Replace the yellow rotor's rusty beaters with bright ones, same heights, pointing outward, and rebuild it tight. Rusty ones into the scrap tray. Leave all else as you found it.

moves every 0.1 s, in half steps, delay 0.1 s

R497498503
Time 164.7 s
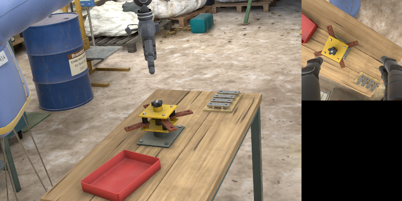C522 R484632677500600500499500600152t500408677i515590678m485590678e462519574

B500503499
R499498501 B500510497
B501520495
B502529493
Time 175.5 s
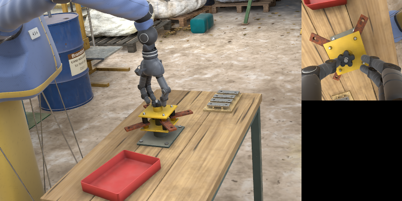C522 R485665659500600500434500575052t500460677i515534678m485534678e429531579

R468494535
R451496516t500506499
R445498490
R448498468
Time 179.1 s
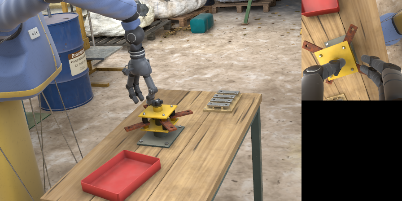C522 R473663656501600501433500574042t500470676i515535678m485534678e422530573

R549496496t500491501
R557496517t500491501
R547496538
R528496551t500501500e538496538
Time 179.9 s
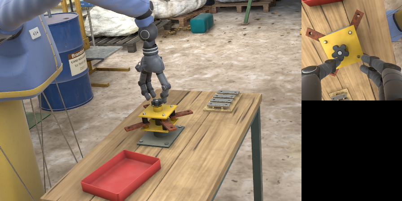C522 R484663665500600500434500575053t500459678i515535678m485534678e431530582

R445500485t500507499
R448500462t500504499
R466500449e458508458
R491500446t500495501e463504466
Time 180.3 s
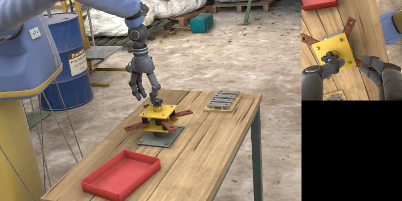C522 R474662662501600500433501574041t500471675i515535678m485534678e424530575

R518500459t500493502
R537498472t500492502
R551498494t500490502
R558496515t500489502
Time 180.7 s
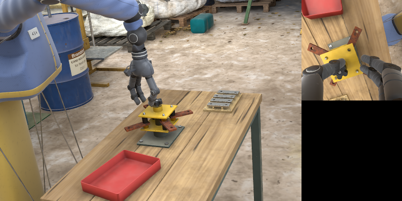C522 R477663653500600500434500575045t500467676i515535678m485534678e423531573

R544494513
R521492493
R504492484t500503500
Rt500504499
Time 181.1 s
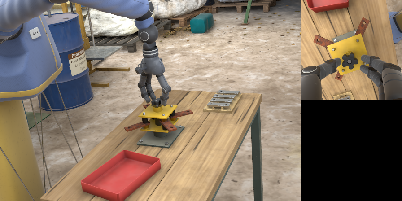C522 R486662654500600500434500575053t500459677i515535678m485534678e425531575

hold
hold
R501498504t500501500
hold
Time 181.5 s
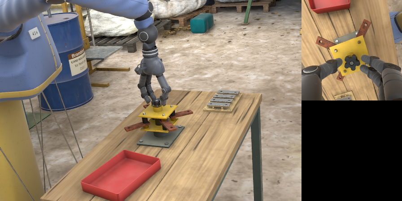C522 R485662653500600500434500575049t500463676i515535678m485534678e425531575

hold
R499498501
R500498500
hold
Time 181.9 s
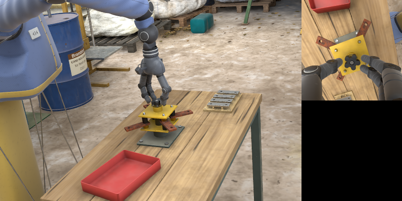C522 R486662653500600500434500575048t500464677i515535678m485534678e425531575

hold
Rt500502500i500497500m500498500
R497498503t500511500i500489500m500489500
Rt500512500i500488500m500488500
R497498503t500512500i500488500m500488500e500500500
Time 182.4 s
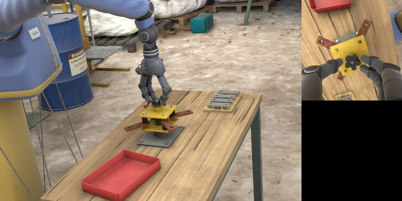C522 R486662653500600500434500575043t500466677i515532678m485532678e425531575

Rt500502500i500499500m500499500e500500500
Rt500503499i500498499m500499499
Rt500506497i500496498m500497498
Rt500508497i500495498m500495498
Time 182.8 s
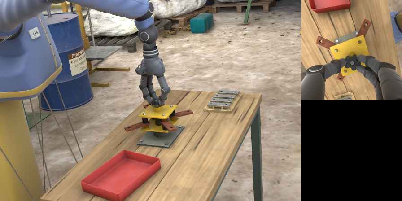C522 R486662653500600500434500575028t500474677i515524678m485524678e425530575

Rt500509497i500493498m500494498
R499486504
R499470504
R497456503t500509497m500494498
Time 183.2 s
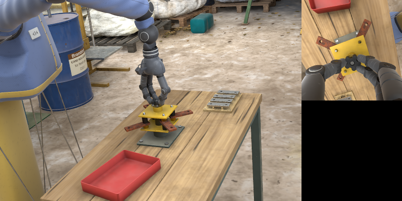C522 R486661653500600500434500575026t500475676i515523678m485523677e424529575

R497450506t500511497i500493498m500493498e487474501
R504456533
R514466565t500507498i500494499m500495499
R521488595
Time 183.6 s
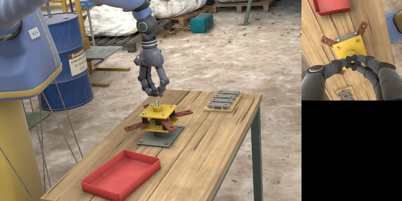C522 R486652655501600501434500575025t500476676i515523678m485523677e423525577

R523506610i500494498e572502575
R521522615e575508581
R521534612t500508497i500493497m500493498e574522579
R520550605t500509497i500492498m500492498e572538578
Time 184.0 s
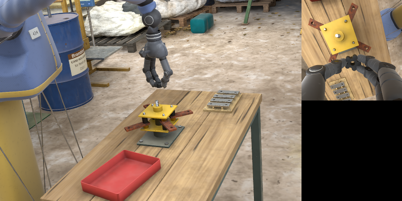C522 R491655680500600500434500575025t500475676i515523678m485523678e442525598

R518564595t500511496i500491497e568548573
R514580582e562560565
R513592569m500492497e555570555
R509602551m500491497e547578544
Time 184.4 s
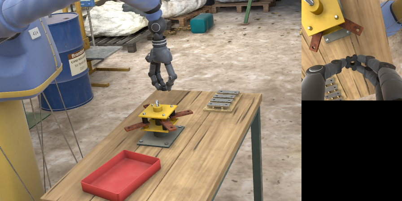C522 R495668698500600500434500575025t500476676i515523678m485523678e453533611

R507606535e538580535
R503594520e527570521
R499574507e517556511
R497550500
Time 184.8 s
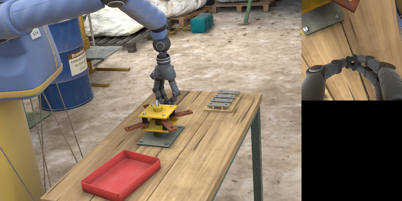C522 R497692707499600500434500575025t500476676i515523678m485523677e463550621

R496530501
R499512501t500509497i500492498m500493498
Rt500507498i500494498m500494498
hold
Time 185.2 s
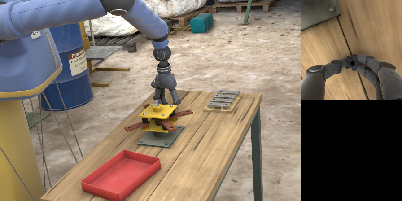C522 R496698707500600500434500575025t500476676i515523678m485523677e464554621

R499498501
hold
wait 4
Rt500505499i500496499m500497499
R499496501t500501500i500499500m500499500
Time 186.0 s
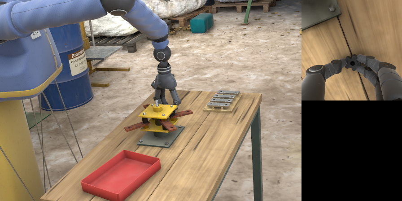C522 R497698707500600500434500575025t500475676i515523678m485523677e463554621

Rt500499500i500501500m500501500
Rt500498500i500503500m500503500
Rt500496500i500504500m500504500
Rt500494500i500507500m500507500
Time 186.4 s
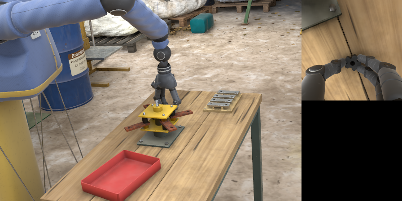C522 R497698707500600500434500575029t500473677i515525678m485525678e463554621

Rt500492500i500511500m500511500
Ri500511500m500511500
Rt500496500i500509500m500509500
R497496503
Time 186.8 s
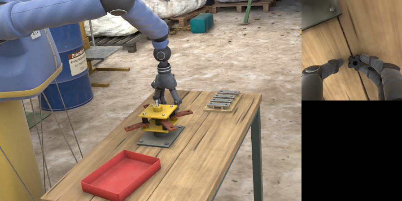C522 R497698707500600500434500575048t500465677i515536678m485536678e463554621

R497484500i500501500m500501500
R499466499i500497500m500497500
R497436492i500496500m500496500
R493410482e475442472
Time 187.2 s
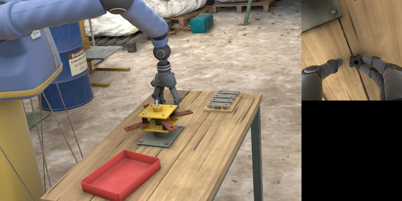C522 R497695706500600500434500575051t500464677i515538678m485538678e463552620

R489398460e462430456
R484400442e450436439
R482414422e442446428
R479430408e436456422
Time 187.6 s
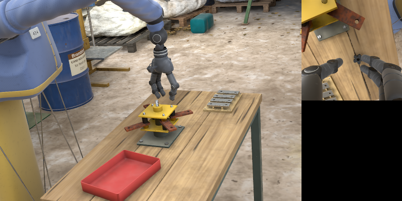C522 R495674698501600501434500575048t500464677i515535678m485535678e454537610

R477446398e432468418
R474460393e428480414
R476474388e426492415
R474488387e428502419
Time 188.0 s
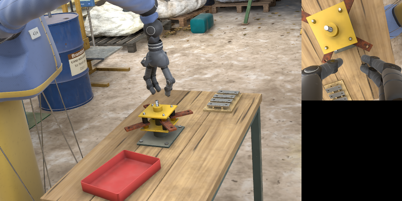C522 R490662676501600501434500575048t500464677i515535678m485535678e439529591

R477508404e443514435
R482526428e462526451
R490534462e487526476
R497532489
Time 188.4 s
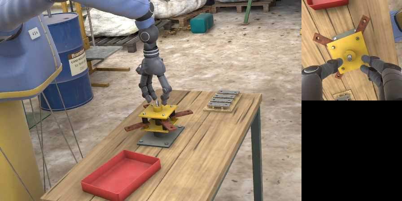C522 R486665653500600501434500575048t500464677i515535678m485535678e426532575

R499518501
R497504503
hold
hold
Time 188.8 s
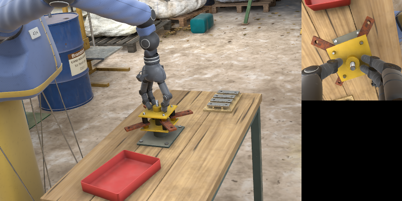C522 R486669652500600500434500575048t500464677i515535678m485535678e426534575

Rt500503500i500498500m500498500
R500498503t500511500i500489500m500490500
Rt500512500i500488500m500489500
Rt500513500i500488500m500489500
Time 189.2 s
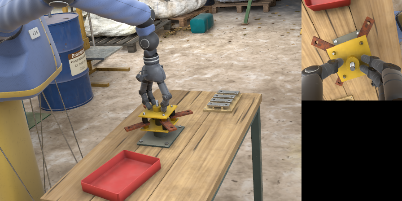C522 R486669652500600500434500575037t500470677i515530678m485530678e426534575

Rt500506500i500490500m500489500
Rt500503498i500498499m500499499
Rt500511495i500493497m500494497
Rt500520492i500487495m500489495
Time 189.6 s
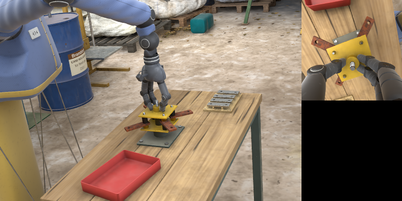C522 R486669652500600500434500575028t500474677i515524679m485524678e426534575

Rt500522491i500485494m500485495
R497482503t500522491i500484494m500485495
R497464503
R500442503m500484495
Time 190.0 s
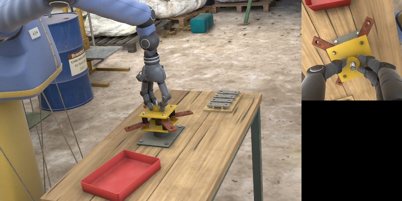C522 R486668652500600500434500575025t500477676i515524678m485524677e425532575

R499422504e480464500
R499418504e479460501
R501424499e479464501
R518444470e477480492
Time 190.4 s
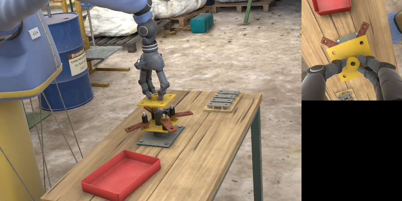C522 R486655652501600500434500575025t500477676i515524678m485524678e422526575

R535466436e475494483
R547486414e479510479
R549498408e484514482
R549508411e491516486
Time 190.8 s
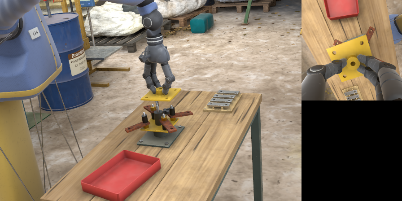C522 R493648640500600501434500575025t500477676i515524678m485524678e417524571

R548518412e499524487
R547528417e507534490
R545536418e508556483
R542546424e511564483
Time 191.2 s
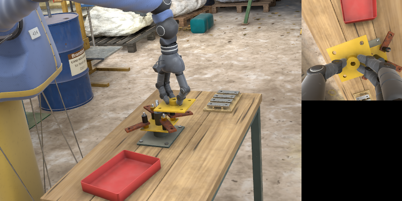C522 R505654618499600501434499575025t500477676i515524678m485524678e416531567

R538558428e518556493
R534568438e523550500
R530576448e527550504
R521586459e528554506
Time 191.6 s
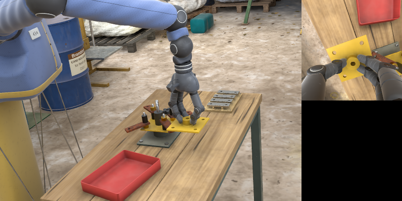C522 R514669603499600501434499575025t500477676i515524678m485524678e420542567

R516590470
R508586483e521576499
R503574494499500499500e516580496
R499552501e511554500
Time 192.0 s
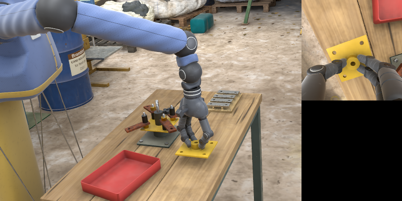C522 R518690596499600501434499575025t500477676i515524678m485524678e424556566

R499528504e508528503
R497508506e506514503
R499496504e506508503
Re506508503
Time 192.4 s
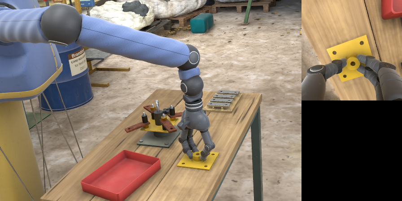C522 R518697596500600500434500575024t500477676i515523678m485524678e425559567

hold
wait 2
R497496503t500512496i500490497m500490497
Rt500502500i500498500m500498500
Rt500499500i500501500m500501500
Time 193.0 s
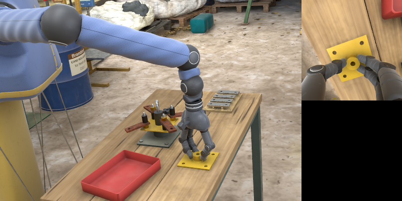C522 R518697596500600501434500575025t500476676i515524678m485524678e425560566

Rt500498500i500503500m500503500
Rt500497499i500504499m500504499
Rt500494500i500506500m500506500
Rt500490500i500510500m500510500
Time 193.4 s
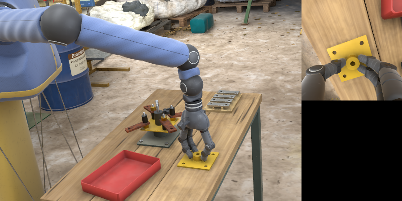C522 R518697596500600500434500575031t500474677i515526678m485527678e425560566

Rt500492500i500507500m500506500
Ri500504500
R497492503
R497476503500502500500
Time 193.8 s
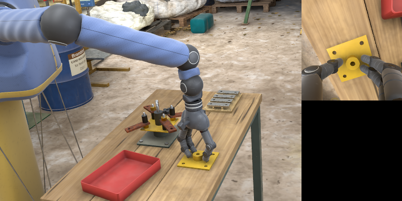C522 R518697596500600500434500575048t500464677i515534678m485534678e425559566

R497454506500504500500
R492422514500516500500e487468496
R483400525500530500500e482460493
R476398538500546500500e480466492
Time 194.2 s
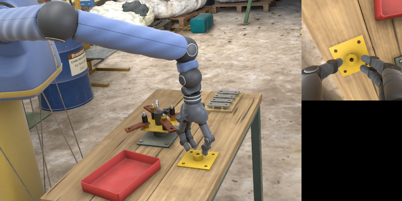C522 R516685598500600500441500580048t500464677i515534678m485534678e420552564

R469410548500560500500e480472492
R465428555500570503500
R463442559500576503500
R460454562501578501500
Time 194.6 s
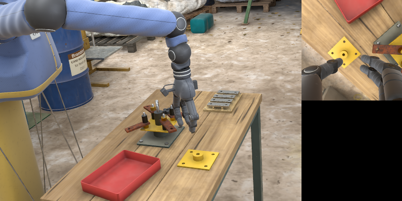C522 R510667608501600500483500599048t500464677i515534678m485534678e416548562

R460462562501576501500e497502497
R460472562501578501500
R462478564501578501500e501500501
R459486561501578501500
